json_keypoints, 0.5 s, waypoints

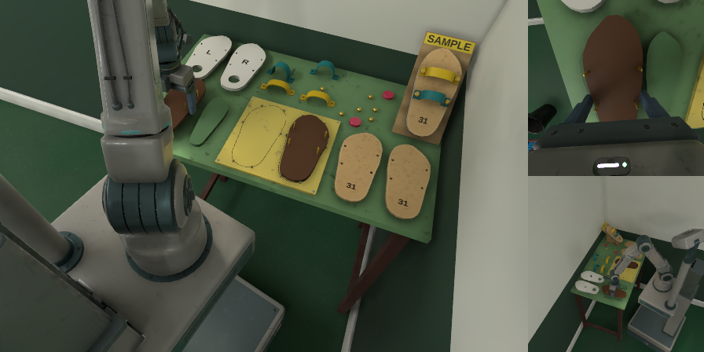R 372 265 40, 0 0 -100, 22 -98 0, 86. Base. Camera -94 -294 700, 50 29 -82, 55 -84 3
{"arm": {"points": [372.4, 264.4, 160.1, 360.4, 316.4, 40.2, 383.5, 212.7, 40.0]}, "base": [0.0, 0.0, 0.000]}

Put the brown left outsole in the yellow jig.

{"arm": {"points": [413.0, 91.1, 170.1, 401.3, 142.9, 50.3, 424.1, 39.8, 49.9]}}
